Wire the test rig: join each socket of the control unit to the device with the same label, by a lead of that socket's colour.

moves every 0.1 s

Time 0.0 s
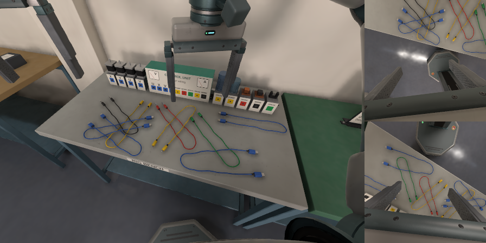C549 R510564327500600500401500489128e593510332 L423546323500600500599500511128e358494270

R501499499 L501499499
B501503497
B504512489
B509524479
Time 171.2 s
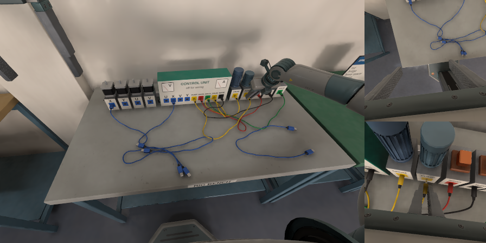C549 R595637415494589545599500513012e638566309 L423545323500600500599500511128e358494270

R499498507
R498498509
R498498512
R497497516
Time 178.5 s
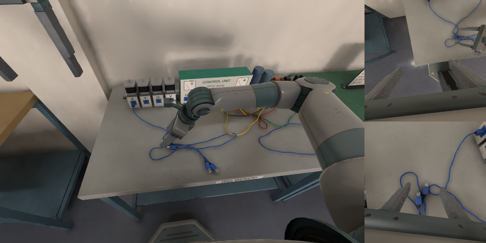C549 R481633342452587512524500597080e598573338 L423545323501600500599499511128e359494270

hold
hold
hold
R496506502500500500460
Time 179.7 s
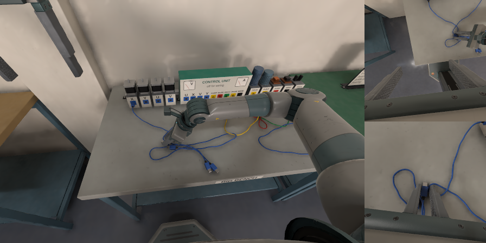C549 R479645345451587512525500597024e596581336 L423545323500600500599500511128e358494270

R506500500501500500477
hold
hold
hold
R500497499
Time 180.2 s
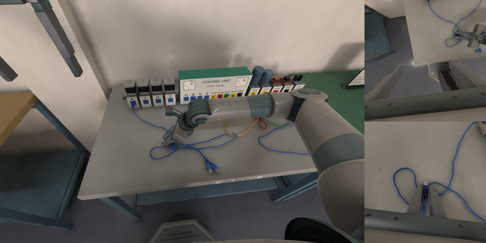C549 R480645345452586513525500597017e598581336 L423545323500600500599500511128e358494270

R501485499e498487504
R501470500
R502454502500501500500
R504447508499505500500
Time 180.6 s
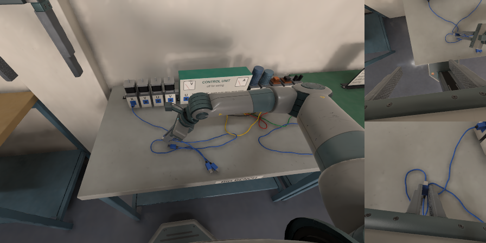C549 R480637345452586513526500597017e598576337 L423545323500600500599500511128e358494270

R513456525500517500500
R522472545500530500500e507484500
R531490561500540500500e507495498
R534500568500545500500e502501499
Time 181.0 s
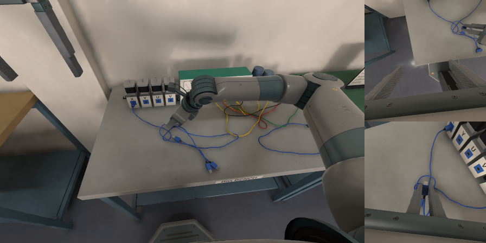C549 R486626358457587526552500586017e600569338 L423545323500600500599500511128e358494270

R536506570500546500500
R536507570501547500500
R536508569501546499500
R534509566501544499500
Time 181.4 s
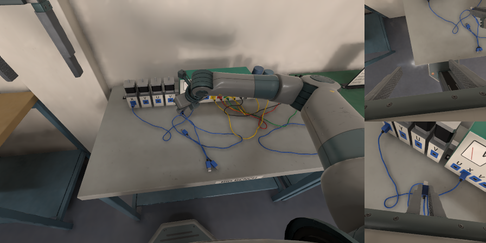C549 R498628382476587543588501547017e598571338 L423545323500600500599500511128e358494270

R528513559501537499500e478508507
R520517549501527500500e479508506
R511520537502516500500
R504520526
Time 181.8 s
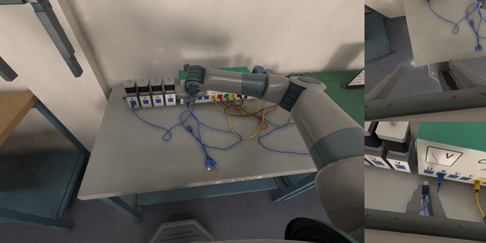C549 R506633398493587549599500514017e592574340 L423545323500600500599500511128e358494270

R501515514
hold
R500502501
hold
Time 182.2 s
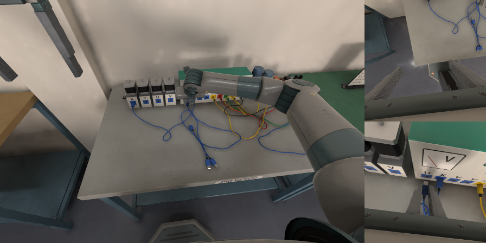C549 R506637404494586550599500511017e590576340 L423545323500600500599500511128e358494270

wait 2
R500498500502500500500
R499497501504500500500
hold
R500497501
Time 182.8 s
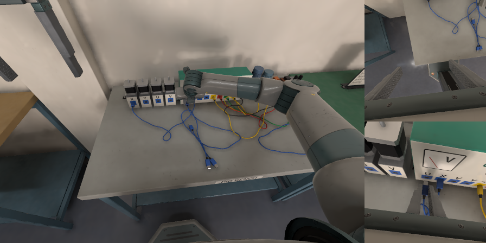C549 R506637404495585552599500511017e590576340 L423545323500600500599500511128e358494270

R500498504
R500498507
R500499509
R500499509
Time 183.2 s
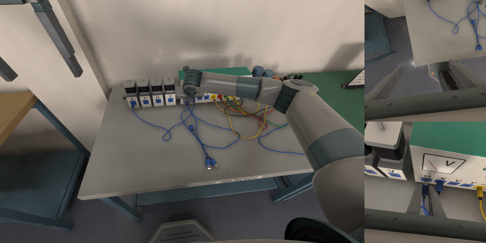C549 R506637406495585553599500511017e589576340 L423545323500600500599500511128e358494270

R499499511
R499498514
R498498518501500501500
R498498519
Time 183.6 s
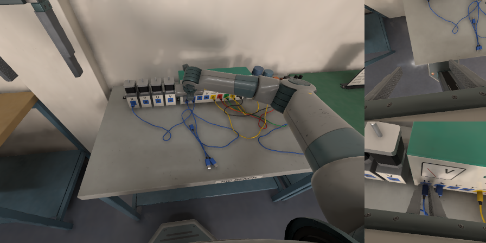C549 R505637410495586552599500511017e587576342 L423545323500600500599500511128e358494271

R498498518
R499499514
R500499506
R501499499
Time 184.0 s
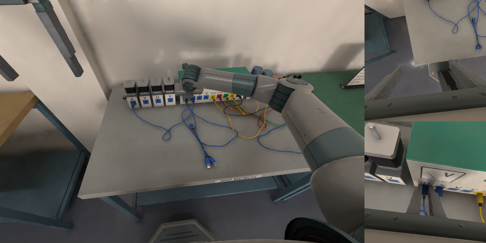C548 R505637412495586551599500511017e585576343 L423545324500600500599500511128e358494272

R501499497
hold
hold
hold
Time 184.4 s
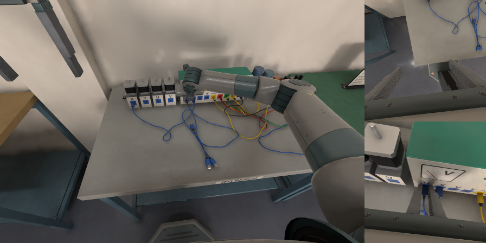C549 R505637410494585553599500510017e588576340 L423545323500600500599500511128e358494270

hold
hold
R500499498500500500510
hold
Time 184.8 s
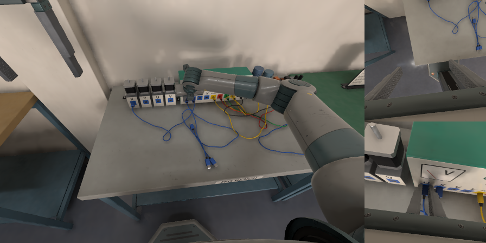C549 R505637410494584553599500511017e588576340 L423545323500600500599500511128e358494270

hold
hold
R502493496
R502482490498500500500
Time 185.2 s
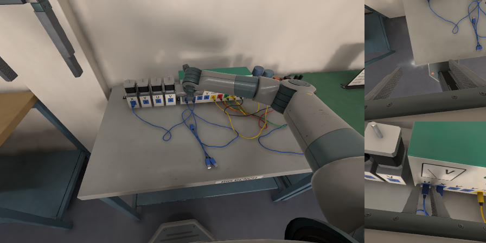C549 R505637410494584553599500511027e588576341 L423545323500600500599500511128e358494270

R504474478497499500500
R506472464496498499500e514484499
R509479449497496499500e523487495
R511488438498494499500e526494492
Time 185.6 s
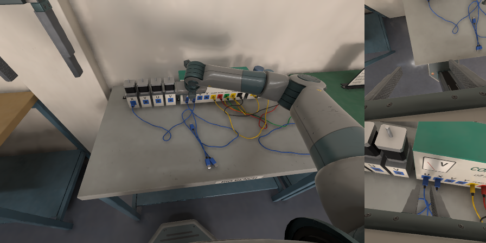C549 R506629402494586551599500512027e592571340 L423545323500600500599500511128e358494270

R512500431498493500500e530503488
R513508428499492500500e528510486
R512512434499493500540e523512487
R510514446499495500540e516511490
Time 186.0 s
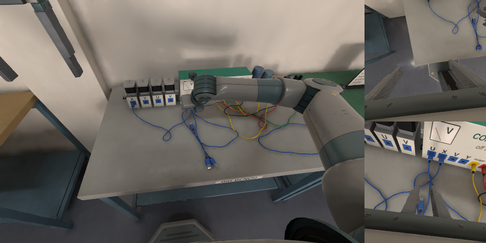C549 R510630377489586549598500521044e602573336 L423545323500600500599500511128e358494270

R506511463499497500536
R503507480
hold
R501500497
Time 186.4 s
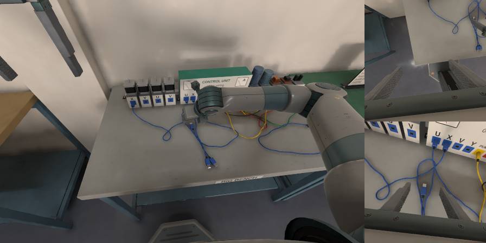C549 R512632368488587548597500524080e604575334 L423545323500600500599500511128e358494270

hold
hold
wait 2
R500508499501500500460
R499517499501500500460
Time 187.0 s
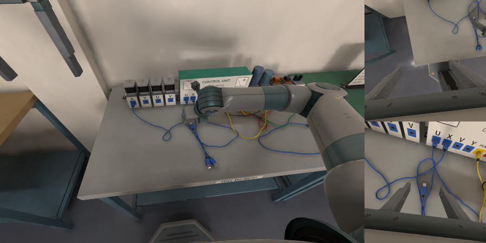C549 R512633367488587548597500524066e604575334 L423545323500600500599500511128e358494270

R499524498501500500460
R499526499500501500483
R500524499
R500521499
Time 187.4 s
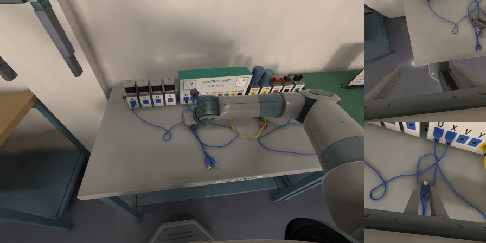C549 R511641367489587548597500523023e604581333 L423545323500600500599500511128e358494270

R500513499
hold
hold
hold
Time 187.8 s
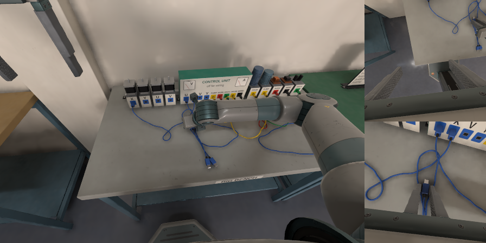C549 R511645367489587548597500523023e604583332 L423545323500600500599500511128e358494270

R501499499501500500490
R501499499501500500490
R501499499500500500483
hold
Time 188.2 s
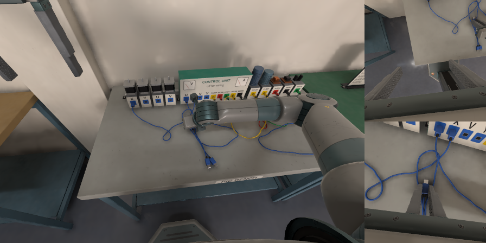C549 R511645367489586549597500523017e604584332 L423545323500600500599500511128e358494270

R500497499
R500486499e501490503
R500473499e500481506
R498458500
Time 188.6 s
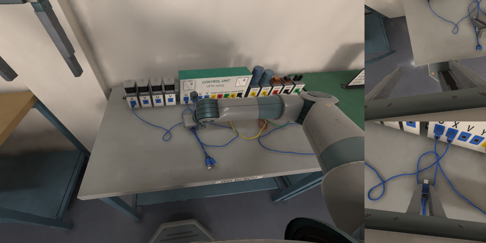C549 R511641367489587549597500523017e604581333 L423545323500600500599500511128e358494270

R493451503
R478458512500502500500
R461472521500503500500
R448488529500504500500
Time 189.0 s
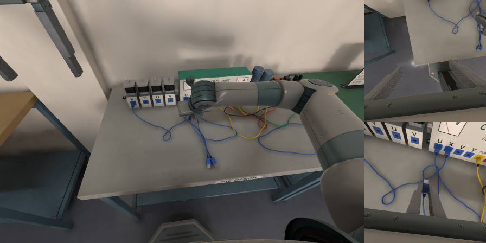C549 R505628371489587549598500522017e597573338 L423545323500600500599500511128e358494270

R442498533501505500500e437499520
R440503534501505500500e436501516
R440505533501505501500e433500513
R441507533501505501500e433502509
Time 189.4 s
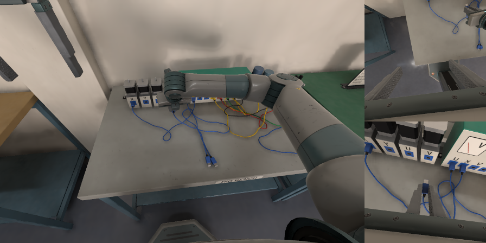C549 R485628382493587549599499516017e575573344 L423545323500600500599500511128e358494270

R445508533501504501500
R455512532501503501500
R468516530501502501500
R482519526
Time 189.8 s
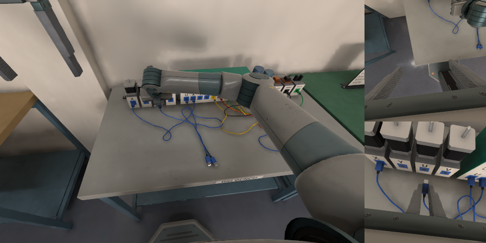C549 R469632394495587549599500511017e556574346 L423545323500600500599500511128e359494270

R492519521
R498513513
R501507506501500500500
R501501501
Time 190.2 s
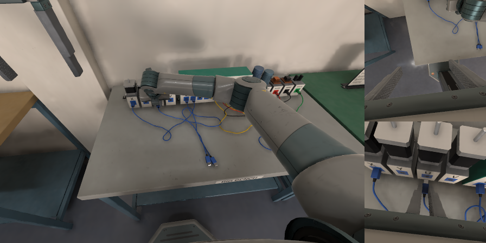C549 R466637399494587549599500511017e553576345 L423545323500600500599500511128e359494270

hold
hold
hold
R501498501503501501500
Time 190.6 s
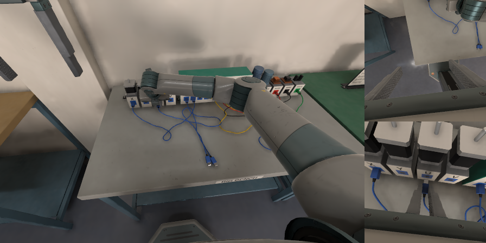C549 R466637399495587550599500511017e553576345 L423545323500600500599500511128e359494270

R501496502505501501500
R501496501505501501500
hold
R501498501
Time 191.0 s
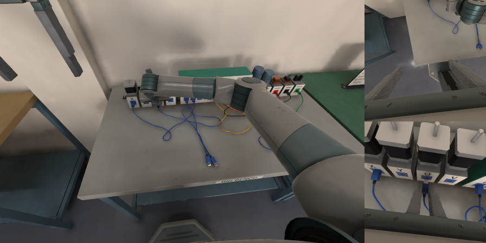C549 R466637400495584554599500510017e553577345 L423545323500600500599500511128e359494270

R501499503
R500499505
R500499507
R500498510
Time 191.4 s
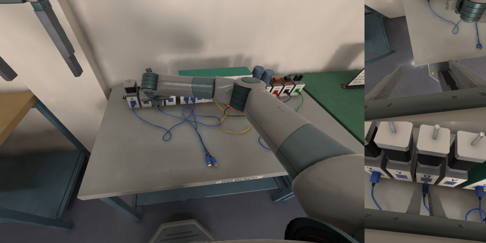C549 R466637402495584554599500510017e553577345 L423545323500600500599500511128e359494270

R500498514
R499498518
R499498520
R499498519
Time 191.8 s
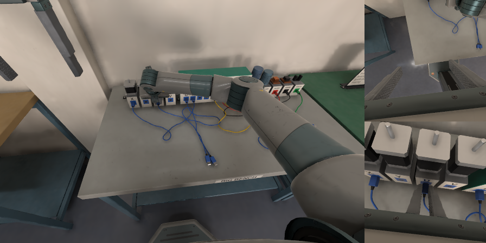C548 R466637405495585552599500510017e550576346 L423545323500600500599500511128e358494271

R500498515
R501499506
R502499499
R502499497
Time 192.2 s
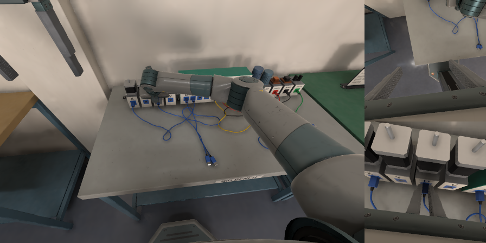C549 R466637405495585553599500510017e551576345 L423545323500600500599500511128e359494271

hold
hold
hold
hold
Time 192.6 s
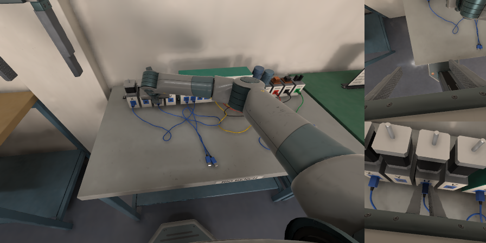C549 R466637405494584554599500510017e552577345 L423545323500600500599500511128e359494270

hold
R501498498500500500510
hold
hold
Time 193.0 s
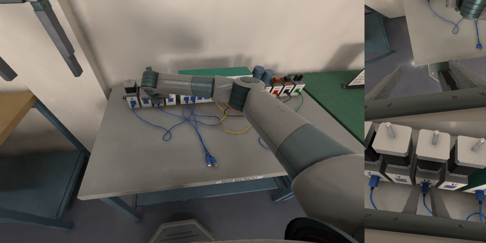C549 R466637404494584554599500510027e552576345 L423545323500600500599500511128e359494270

hold
R502494496
R502484490498500500500
R506474481497495500500
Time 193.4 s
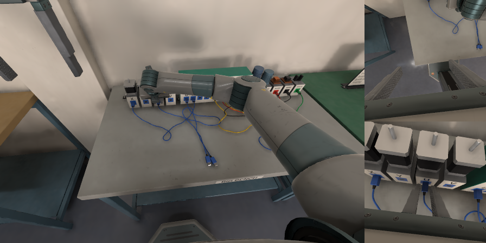C549 R466634403494585553599500511027e552576345 L423545323500600500599500511128e359494270

R511470470496485499500
R519476463497473499500
R524486458498462499500
R528494456499455500500
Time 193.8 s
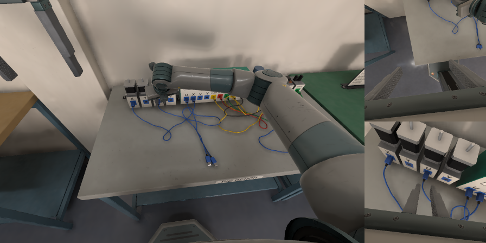C549 R472627391480586546591499541027e567571346 L423545323501600500599500511128e359494270

R529499455499451500500e575495488
R530501454499450500500e570493485
R530501454499449500500
R530501453499449500500
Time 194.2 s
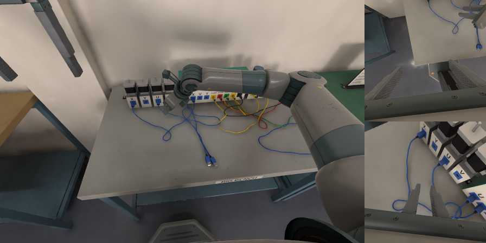C549 R481627376458587527553499585027e590569341 L423545323500600500599500511128e358494270

R531500453499449501500
R532500453499449501500
R532500453500449501500
R532500453500449500500
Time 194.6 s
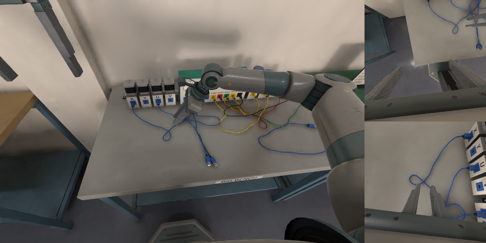C549 R492627360450587499497499600027e605568335 L423545323500600500599500511128e358494270

R533501453500449500500
R534501453499449500500
R535501453499449500500
R535500453499449500500
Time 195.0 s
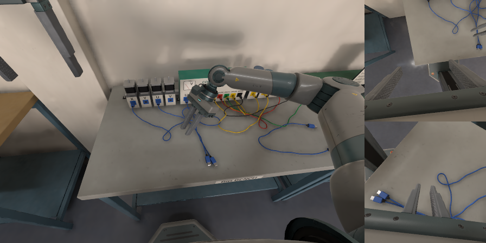C549 R503628344459587472442499581027e610569332 L423545323500600500599500511128e358494270

R536500454499449500500e495499503
R536500454499449500500
R537501455499449499500
R537503455500449499503
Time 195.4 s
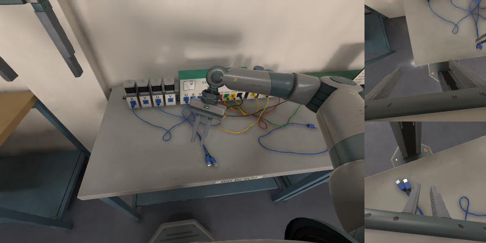C549 R514628331478587455409499542027e609569333 L423545323500600500599500511128e358494270

R538507454500449499500
R536510457499454499500
R531512464499463499500e490504504
R521510475499474499500e494503503
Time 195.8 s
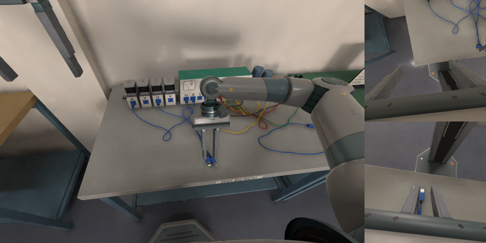C549 R526632316507587451401500485030e606571335 L423545323500600500599500511128e358494270

R512505486e496502502
hold
hold
hold
hold
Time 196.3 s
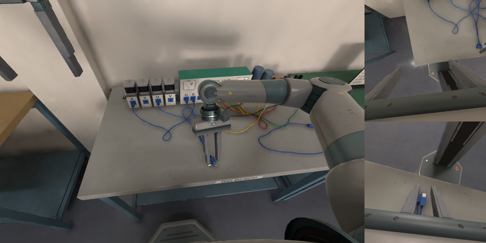C549 R528632314511587451403500477030e605571335 L423545323500600500599500511128e358494270

R509507499500494500488
R516515499500488500500
R519524499500486500500
R516527500500489500500
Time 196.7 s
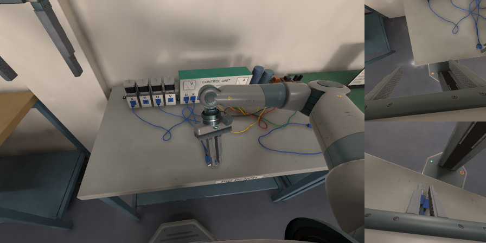C549 R533638314517586453406500466018e605573334 L423545323500600500599500511128e358494270

R511527500501493500500
R506524500
R502516499
R500508499500500500482
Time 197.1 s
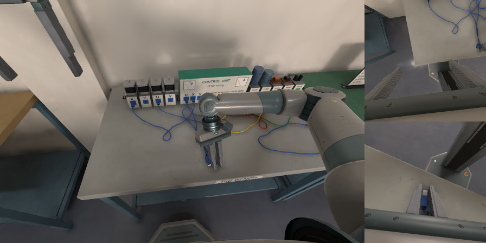C549 R535645314519587454408500462018e605578333 L423545323500600500599500511128e358494270

hold
hold
hold
R502500500501499500500
R510499504500493500500
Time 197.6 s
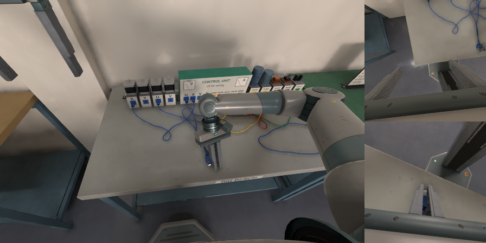C549 R535646314519587454408500462011e605578333 L423545323500600500599500511128e358494270

R520499509500486500500e504493500
R526499513500481500500e504484502
R526499512500481500510e503477504
R519498509500487500508
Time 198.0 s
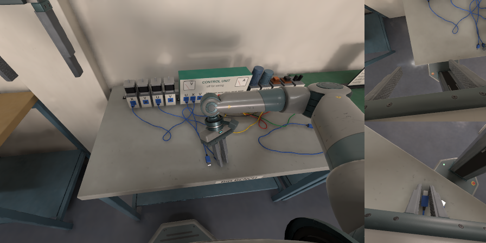C549 R543646318528587458417500444020e607574333 L423545323500600500599500511128e358494270

hold
hold
R501498499501499500500
R501489499
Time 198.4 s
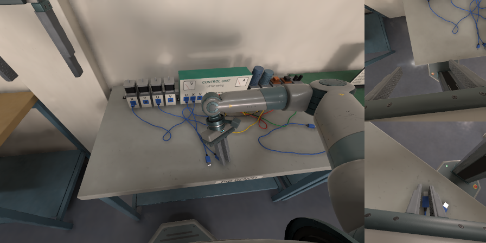C549 R544646319529587460419500441019e607572334 L423545323500600500599500511128e358494270

R499478499501501500500
R493466500500505500500
R485462501500512500540
R469471504500523500540
